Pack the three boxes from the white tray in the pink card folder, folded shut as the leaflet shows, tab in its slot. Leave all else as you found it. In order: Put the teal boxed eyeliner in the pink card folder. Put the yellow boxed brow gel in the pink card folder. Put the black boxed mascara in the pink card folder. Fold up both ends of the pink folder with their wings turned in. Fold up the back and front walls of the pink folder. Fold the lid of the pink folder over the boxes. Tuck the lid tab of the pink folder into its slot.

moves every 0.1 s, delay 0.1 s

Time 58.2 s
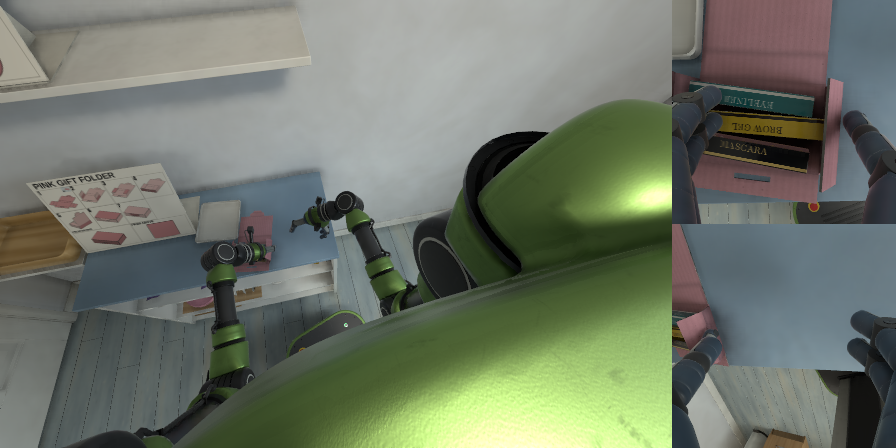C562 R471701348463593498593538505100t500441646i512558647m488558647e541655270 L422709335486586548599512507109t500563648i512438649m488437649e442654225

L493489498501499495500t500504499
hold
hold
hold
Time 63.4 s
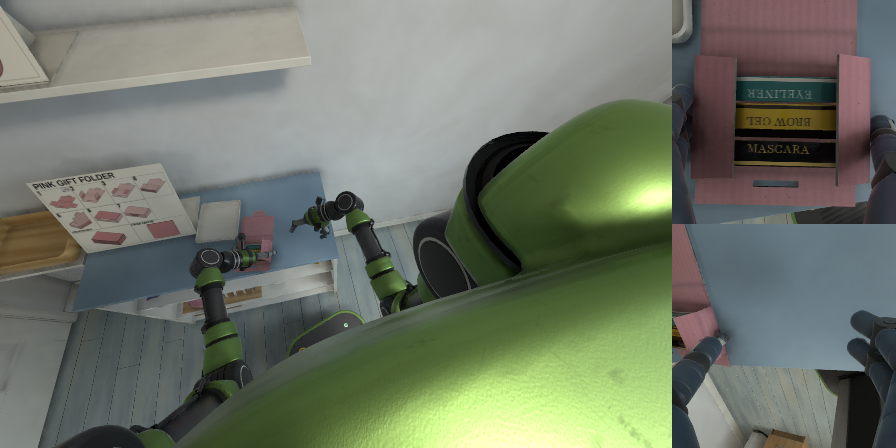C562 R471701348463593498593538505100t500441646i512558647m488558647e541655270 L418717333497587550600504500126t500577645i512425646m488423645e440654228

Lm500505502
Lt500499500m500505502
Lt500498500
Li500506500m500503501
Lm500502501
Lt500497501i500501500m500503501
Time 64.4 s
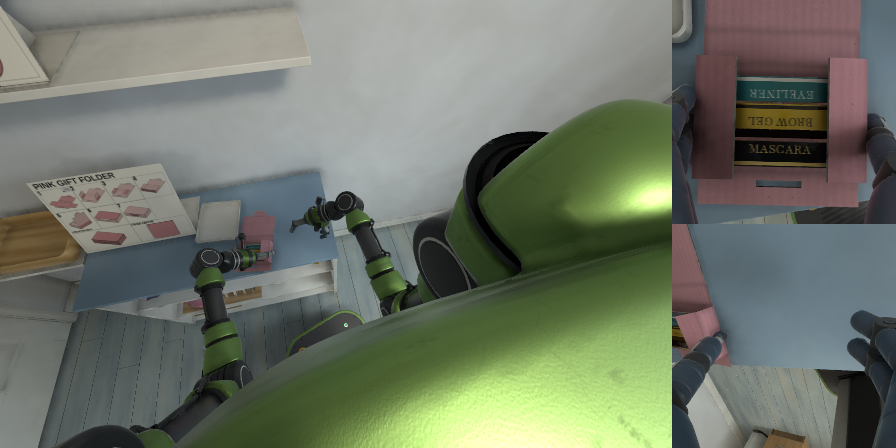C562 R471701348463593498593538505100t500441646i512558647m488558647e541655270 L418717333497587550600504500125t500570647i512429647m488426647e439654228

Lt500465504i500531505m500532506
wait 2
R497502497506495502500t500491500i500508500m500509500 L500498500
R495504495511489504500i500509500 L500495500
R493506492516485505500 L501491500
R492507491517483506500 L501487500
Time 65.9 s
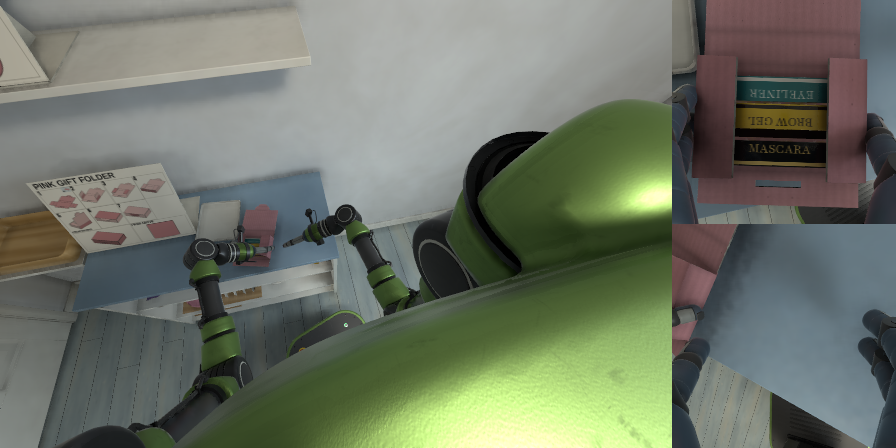C562 R464707343446582518573536559118t500432645i512567647m488566647e543654266 L420707335501587550600504492124t500569647i512429647m488427647e439653231

R492507491517483506500 L508494509500509500500
R492507492518482506500 L508496509500509500500
R492507493518482506500 L507498508500509500500
R492507493518482506500 L506499506500508500500t500466504i500531505m500533506
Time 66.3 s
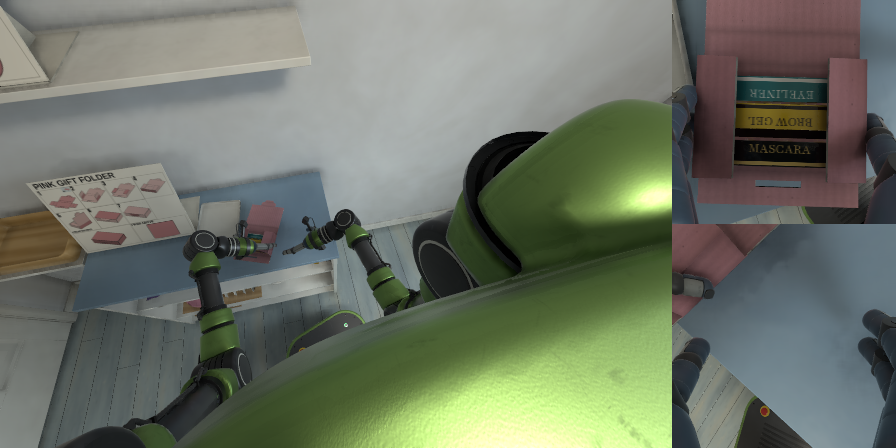C562 R461709341436574522557527578118t500432645i512567647m488566647e544654266 L422705338506587549598504482124t500569647i512429647m488427647e437653235

R492508492517483506500 L504499504
R492508492517483506500 L502499501500503500500
R493508492518483506500
R492507492518483506500
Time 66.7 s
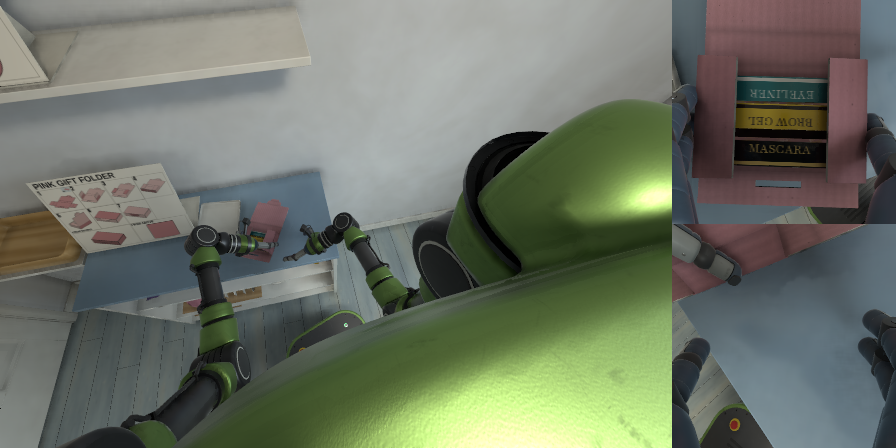C562 R458712338427565522539513591118t500432645i512567647m488566647e543654267 L424705340509587549597504475124t500569646i512429647m488427647e436652238

R491508492517483506500
R490509491516484505500
R492507493511489504500
R496504495506494502500
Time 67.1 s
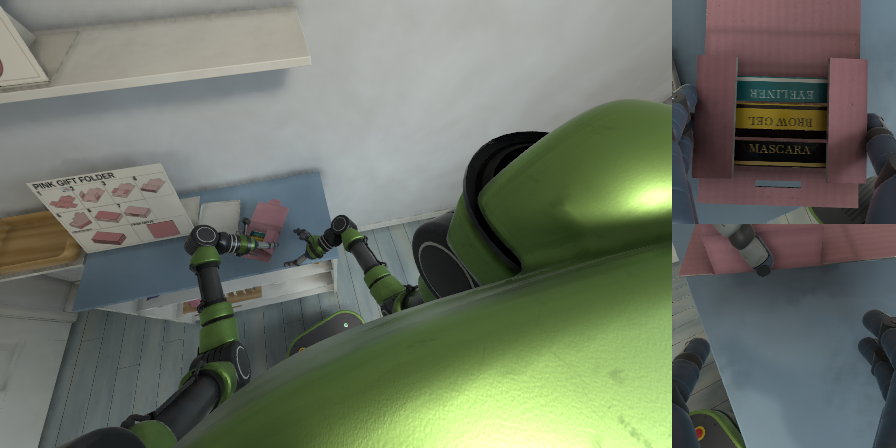C562 R455714336419555519520496598118t500432645i512567647m488566647e542655270 L424705340509587549597504474124t500569646i512429647m488427647e436652238

R499501498
hold
hold
R484500505497500501500
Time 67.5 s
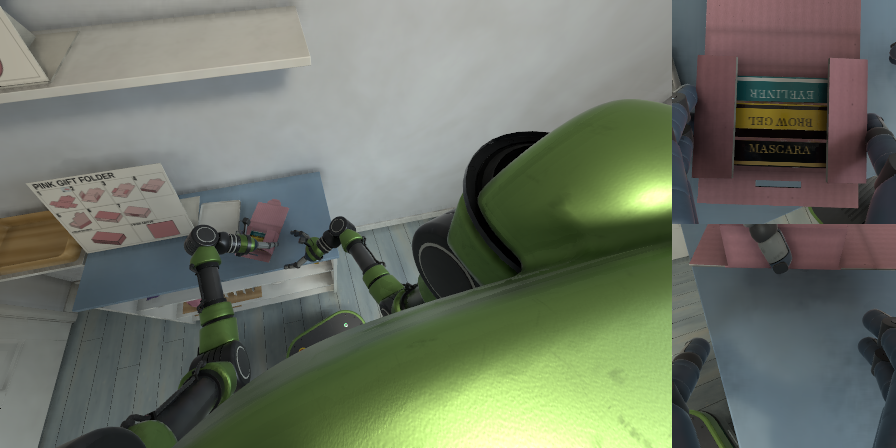C562 R454715335417553518515491598118t500432645i512567647m488566647e541655271 L424704340509587549597504474124t500569646i512429647m488427647e436652238

R467501510493500501500
R454501513490501502500 L500503500501500501500
R452500513489501502500 L500507500501500502500
R465500509492501502500 L501512499
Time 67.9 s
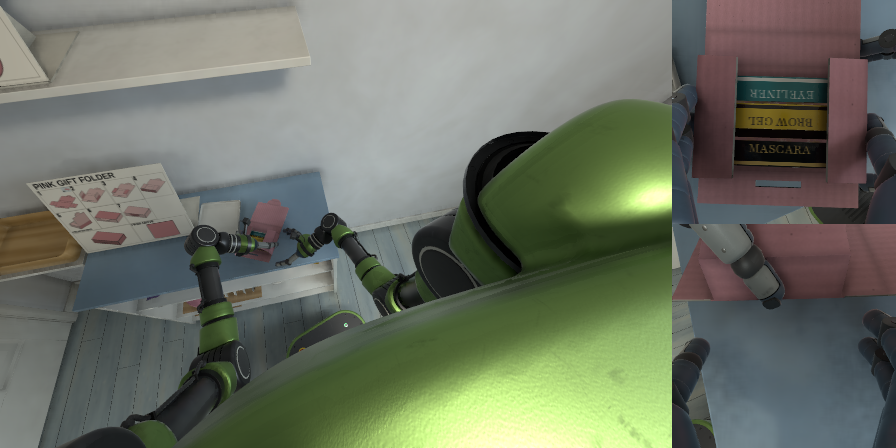C562 R442716338416553513516501599118t500432645i512567647m488566647e535654281 L424705340509587549597505474124t500569646i512429647m488427647e436652238

R480500504497500501500 L501515498501500502500
R493500499501500500500 L502517497
R496499498504500500500 L503519497500501502500
R497499497504500500500 L504521497t500468504i500533505m500535506
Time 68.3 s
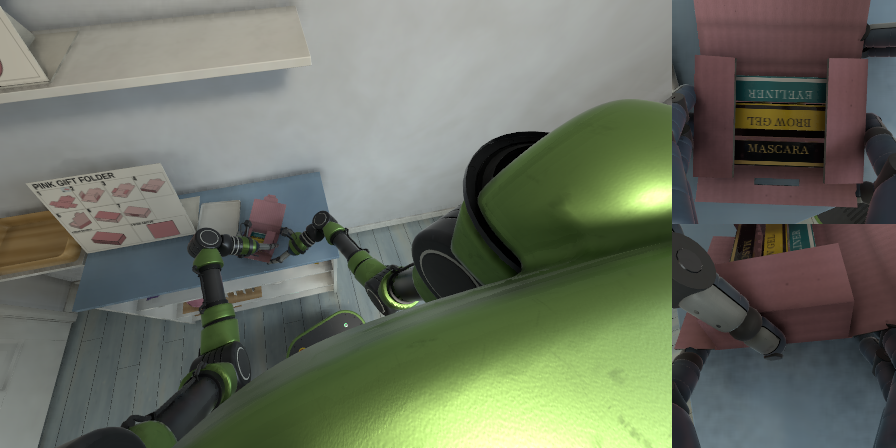C562 R438717339416553513517502599119t500432646i512568646m488568646e533654284 L423709341507586550597507475123t500568647i512428647m488426647e436652238

R497498498504500499500i500498500 L504522498500500503500
R497498498503500499500 L504521498500500503500
R497497498m500497501 L503518498
R498497498501500500500i500498501 L503514498
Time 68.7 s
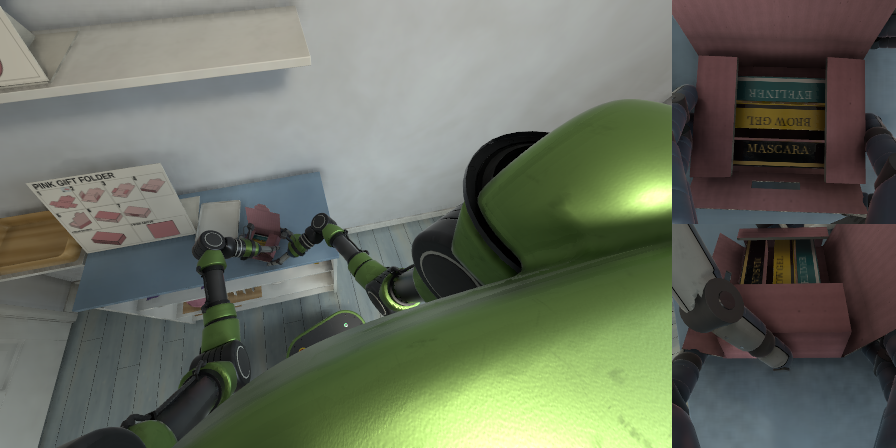C562 R437718338416553515516498599120t500431645i512568646m488568646e534654282 L424715340507587550596507474123t500568647i512429647m488426647e436652238

R499497499m500496500 L502509498
R499498499501500500500t500509502i500492502m500494501 L502506498
R500499500t500518504i500486503m500489503
Rt500524504i500482503m500486503
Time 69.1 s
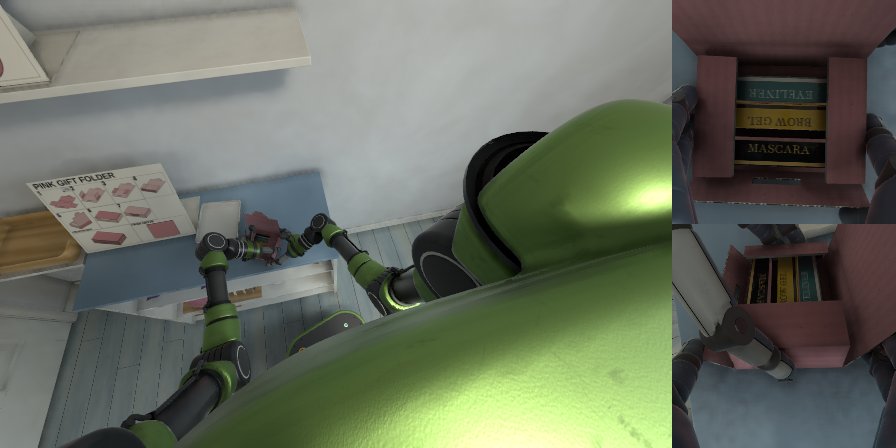C562 R437717338416553515516498599115t500432645i512565647m488563647e534654283 L424717341506586550596508474123t500568646i512429647m488427647e436652239

Rt500518503i500488502m500491502
Rt500510501m500494500
Rt500503499i500494499m500494499 Lt500476504i500524505m500526506
Rt500501499i500495499m500495499 Lt500492502i500508502m500509503
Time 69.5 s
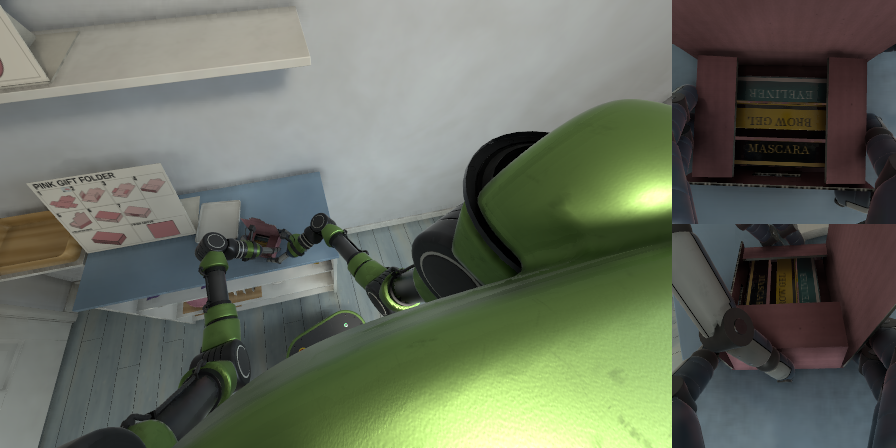C562 R437717338416553515516497599092t500446648i512556649m488555649e533654283 L423717341506586550596508474123t500568646i512429647m488427647e436652239

Rt500500499i500498499m500499499 Lt500501500i500499500m500499500
Rt500500499m500500499 Lt500502500i500499500
Rt500499499i500500499m500501499 Lt500501501
Li500501501
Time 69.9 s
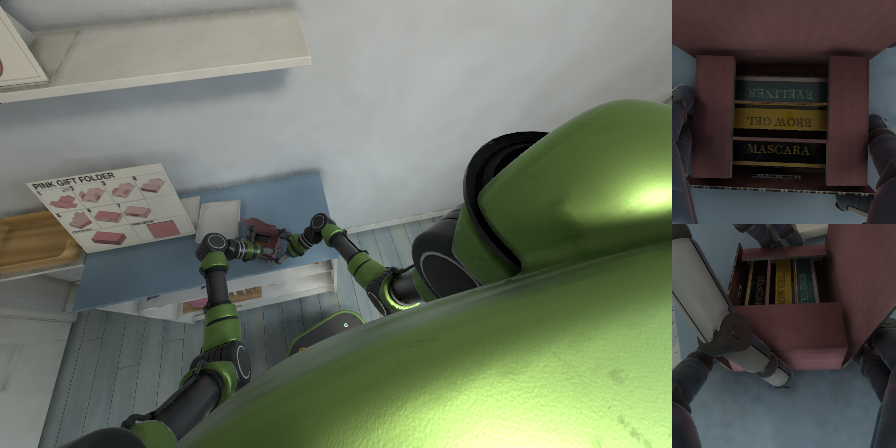C562 R437717338416553515516497599095t500444646i512556647m488555647e534654283 L424718340506586550596508474126t500572646i512426646m488424646e436652239

Ri500499500 Lm500502501
Rt500501500i500499500
Lt500498501i500502501m500503501
Rt500499500i500500501m500501500 L501498499
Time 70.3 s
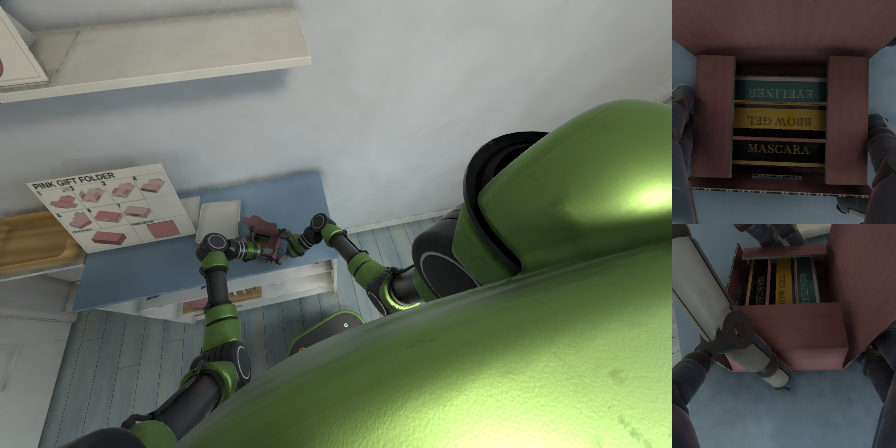C562 R437717338416553515516497599098t500442646i512558646m488556647e534654283 L424718340506586550596508474126t500572646i512426647m488425646e436652239

L500494499500500499500t500497501
L499489500499500498500
Ri500498500 L498485500499500496500m500503501
Ri500497500 L498486500
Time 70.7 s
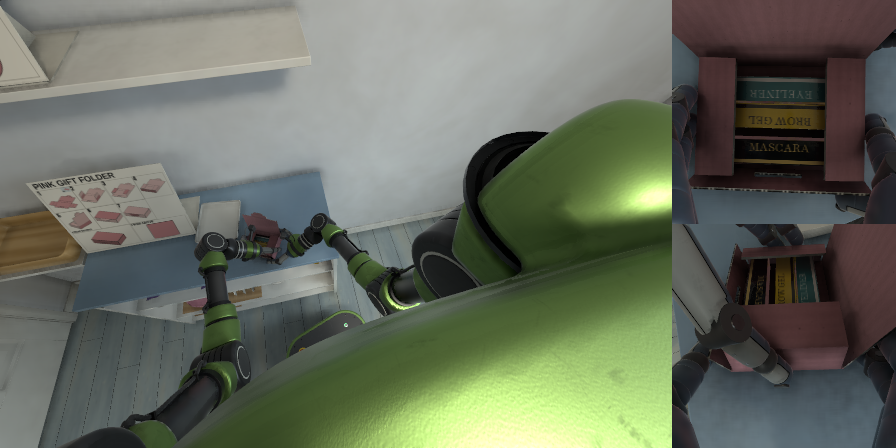C562 R437717338416553515516497599101t500440645i512560647m488557647e534654282 L424716340507587549596507474126t500571647i512427647m488426647e436652238

Rt500502501 L499491500
Ri500496500 L500495499i500500499
Rt500503501
Rt500505501i500496501m500497500
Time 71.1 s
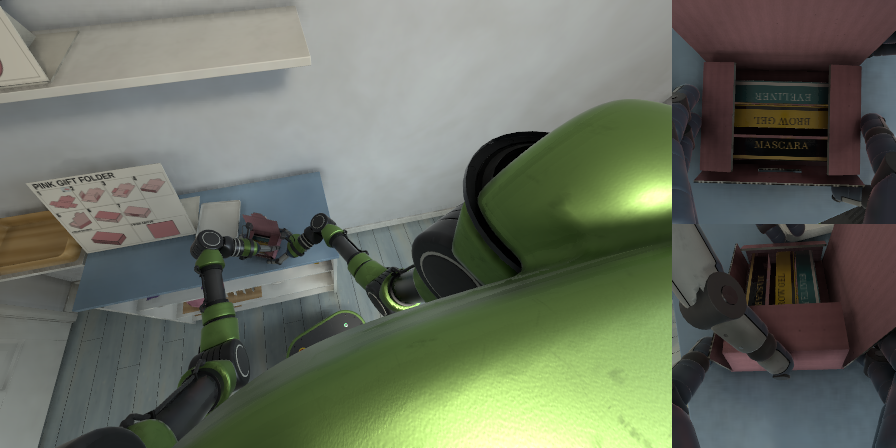C562 R437717338416553515516497599101t500440646i512560646m488557647e534654282 L423713340509587549597504474126t500570647i512428647m488427647e436652239

R500500499t500513501i500490502m500491501 Li500499500m500501500
Rt500522501i500483502m500484501
Rt500520500i500482501m500484501 Lt500499500
Rt500521499i500483500m500480500
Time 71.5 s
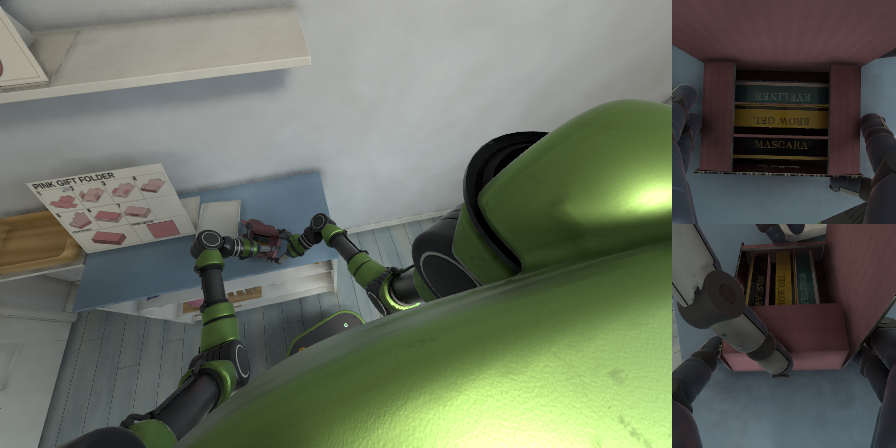C562 R437717338416553515516497599087t500449647i512553648m488553647e534654283 L423713340509587549597504474126t500570647i512427647m488427647e436652239

R501501499t500516499i500488500m500483500
Rt500520499i500484500m500480500
Ri500485500 Lm500500501
R501502499t500527498i500480500m500475499 L500499500
Rt500528497i500478499m500474498 L499499500
Rt500533495i500473498m500469497 L498498500m500500499
Lm500500499
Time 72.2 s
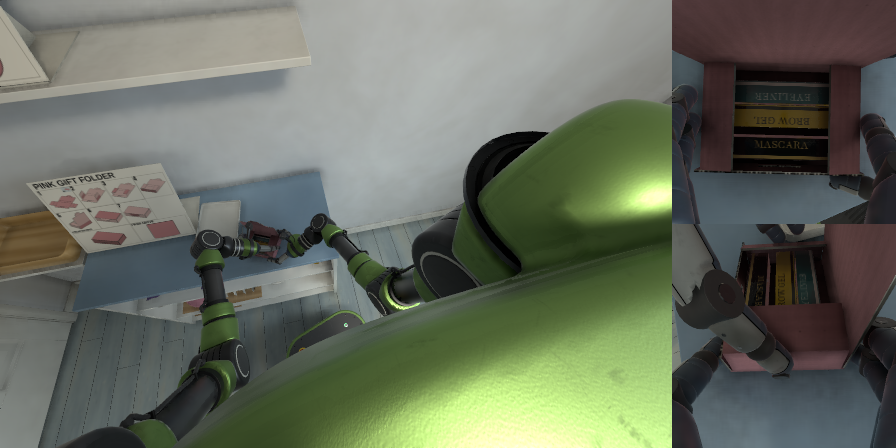C562 R437717338416552516516497599086t500449646i512552648m488552647e533654283 L423713341509587549597504474126t500570647i512427647m488426647e435652239

Lt500500501
R501501499 Lm500499500
hold
Rt500531495i500475498m500471497 Lt500498500
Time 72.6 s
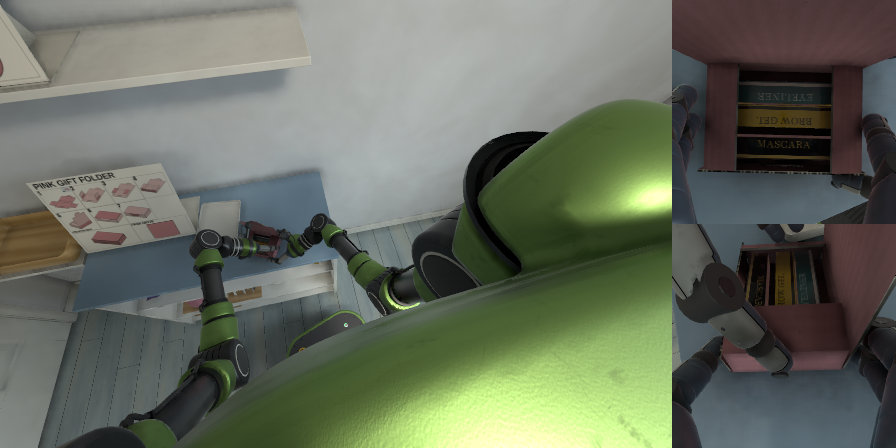C562 R437717338416552516517497599085t500449646i512552647m488552647e533654283 L423712341509587549597504474126t500572647i512427647m488426647e435652239

Lt500502499m500501500
Rt500530496i500476498m500472497 L500496500500502500500t500498501i500503501m500504502
Rt500529497i500478499m500473498 L499493500500503500500t500490503i500508503m500509503
Rt500527498i500480499m500475498 L499491500500503500500t500478505i500517504m500518504
Rt500525498i500481499m500476498 L499492499m500515503
Rt500524498i500482499m500477498 L500494499t500486503
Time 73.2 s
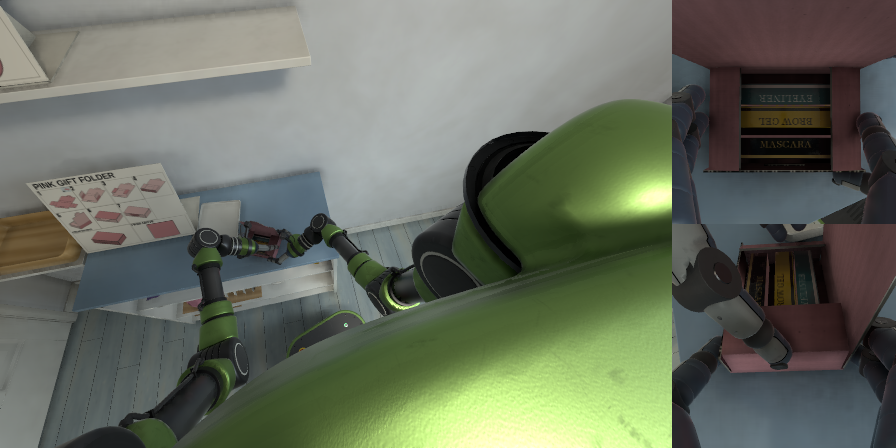C562 R437717338416553516516497599086t500449645i512552647m488552647e534654283 L423711341510587549596504472113t500565649i512435650m488435650e435651240

Rt500523499m500477499 L500497499500501501500t500490500i500506500m500506500
Ri500483500m500478499 Lt500492500i500505500m500506500
Rt500522499 Lt500492499i500505500m500506500
Rt500521499i500484500m500479499 L500500500501501500500t500491499i500506499m500507500
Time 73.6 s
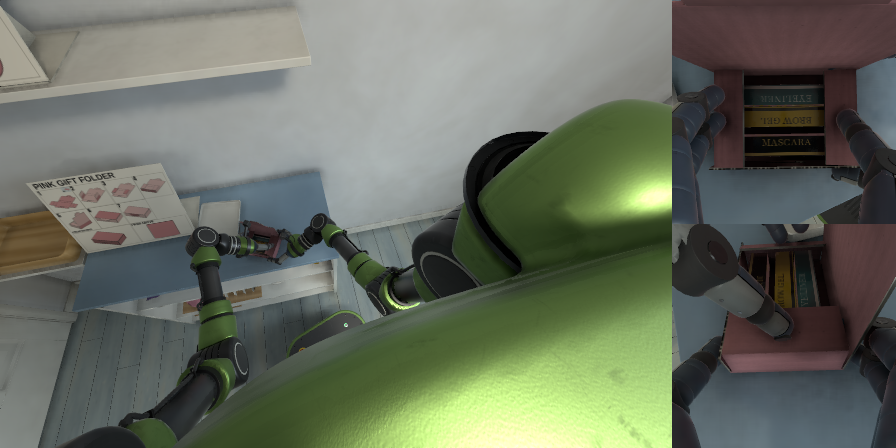C562 R437717338416553516516497599086t500449645i512552647m488552647e533654283 L422709341511587549596504471088t500551650i512447651m488446651e435651240

Lt500490498i500507499m500507499
L501501500500501501500t500490498i500508499m500509499
L501502499500501501500t500489497i500509498m500512498
L501503499t500486496i500513497m500516497
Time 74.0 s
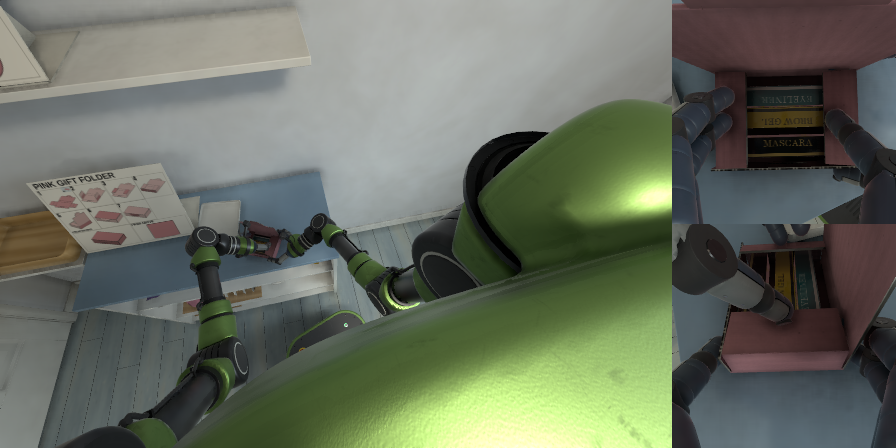C562 R437717338416553516516497599086t500449645i512552647m488552647e533654283 L422709341511586549595505470071t500541649i512455650m488451650e435651240

L501505499t500488496i500511497m500514497
L501506499500501500500t500499498i500502498m500505498
L500505499t500505500i500500499m500501499
L500495497t500517501i500489500m500490500
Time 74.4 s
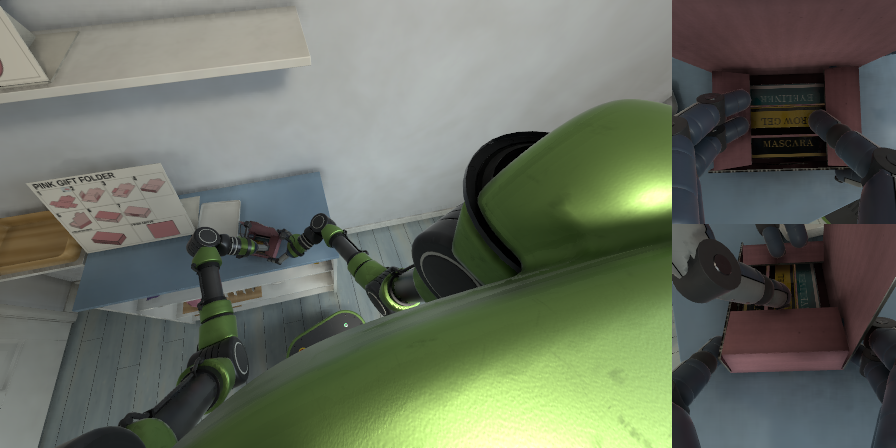C562 R437717338416553516516497599086t500449645i512552647m488552647e533654283 L422711341511587549595505469045t500528644i512467647m488465647e435651240

L500484494500499500500t500509501i500499500m500498500
L501476491498493498500t500519501i500492500m500490500
L501473489496486496500t500513501i500500499m500499500
L500472490495480494500t500515500i500496500m500496500
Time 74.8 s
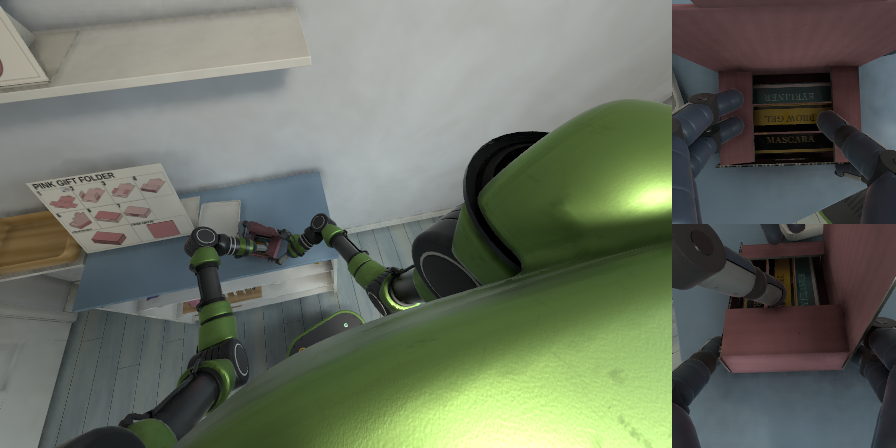C562 R437717338416553515516497599086t500449645i512552647m488552647e534654282 L422708339510587549596505471059t500537645i512461647m488460647e435652239

L499472492494477494500t500501500i500501500m500502500
L500472493494476493500t500496500
L500472494494476494500t500496500i500504500m500504500
L500473495494476493500t500496500m500504500
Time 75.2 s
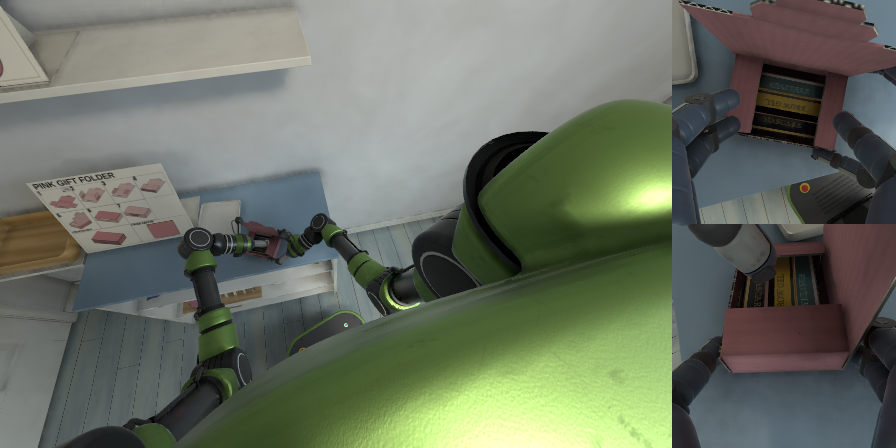C562 R437717338416553515516497599086t500449645i512552647m488552647e533654283 L422699337505589545600498494070t500546646i512459647m488459647e437653234

L501473497494476493500t500495500i500505500m500505500
L501473498494476493500m500504500
L501474499494476494500t500495500i500505500m500505500
L501476501494476494500t500495500i500504500m500504500
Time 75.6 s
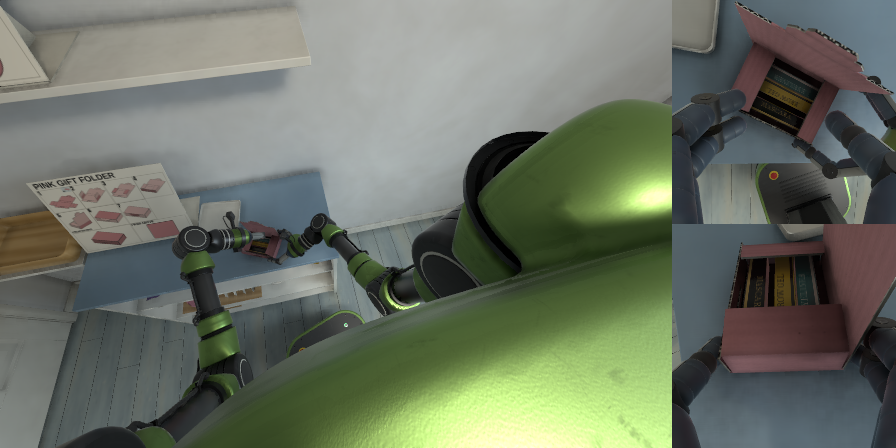C562 R437717338416553515516497599086t500449645i512552647m488552647e533654283 L421690336500592539597491522060t500541646i512464647m488464647e439653232

L501477502494476494500t500495500i500505500m500505500
L502479503494476493500t500495500i500505500m500505500
L502480505494476493500t500495500i500505500m500505500
L502482506494476493500t500494500i500505500m500505500
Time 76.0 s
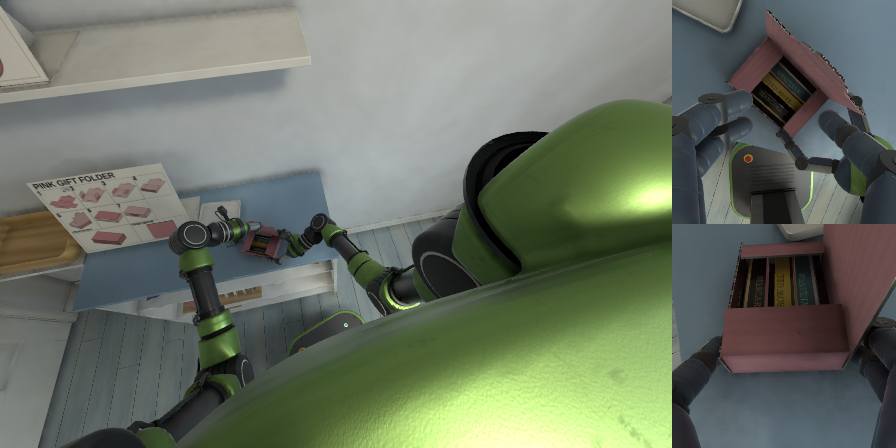C562 R437717338416553515516497599086t500449645i512552647m488552647e533654283 L422682336497595531585486551048t500534646i512469647m488469647e439653233

L502484507494476494500t500494500i500505500m500505500
L503486509494476494500t500494500
L503488510494476494500t500494498i500505499m500504499
L503491511494476493500t500499500i500501500m500501500
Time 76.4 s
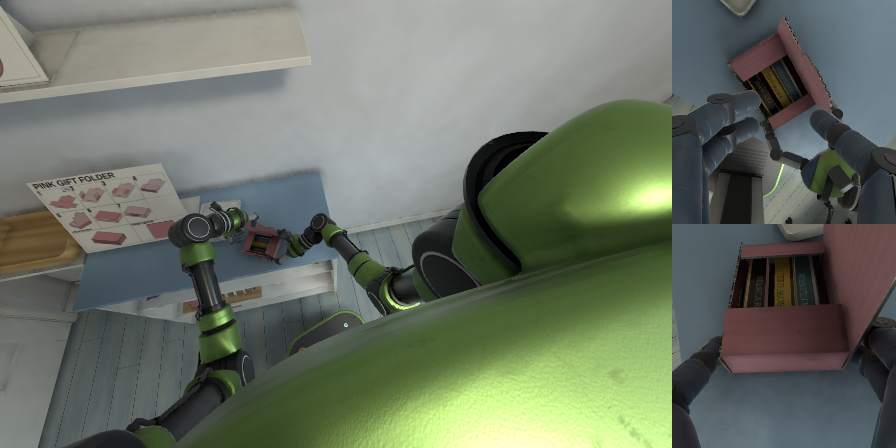C562 R437717338416553515516497599086t500449645i512552647m488552647e533654283 L422678338497597524570485570037t500528646i512474647m488474647e439653235

Ri500485499m500480499 L503493512494476493500t500499500
R500501499 L503496514494476494500
L504500515494476494500
L505504517495477494500
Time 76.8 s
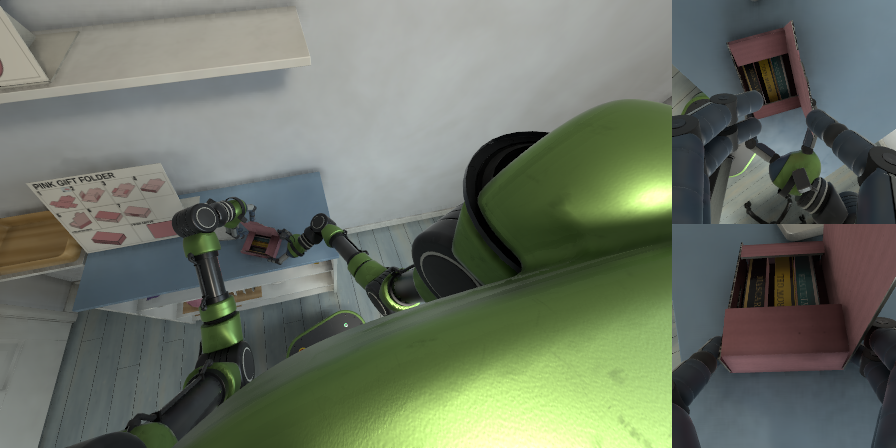C562 R437717338416553515516497599086t500449645i512552647m488552647e533654283 L423675343499599516544486589033t500526645i512476647m488475647e438651241

Rt500519500i500486500 L505508518495479494500
Rm500481500 L504507514497485496500
Ri500487500
hold
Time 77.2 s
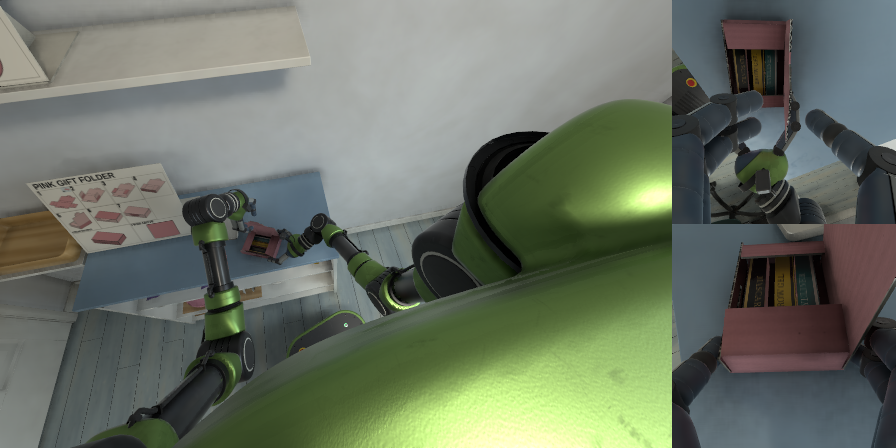C562 R437717338416553515516497599086t500448645i512552646m488552647e533654283 L424678348502599510523489597033t500526645i512476647m488475647e438650245

hold
hold
L500503499i500501500
L500506499t500495499i500504499m500504499
